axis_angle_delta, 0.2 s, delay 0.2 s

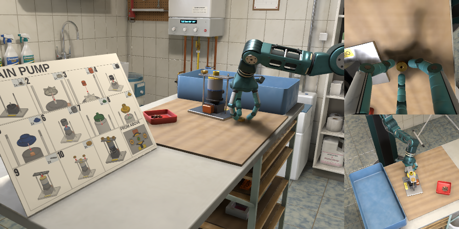R 525 172 34, 0 0 -100, -77 64 0, 36, tips 0 -27 153, 23 13 152, -23 13 153. Base. Camera -91 1160 371, 67 -68 -29, -71 -70 2

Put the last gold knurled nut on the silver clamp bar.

position: 0.0 0.0 -1.0; rotation: 0.42 -0.91 -0.04 0.2; gripper: 3.2; thumb: 0.0 0.3 0.0; index: -0.2 -0.1 0.0; middle: 0.3 -0.2 0.0
base: 0.0 0.0 0.0
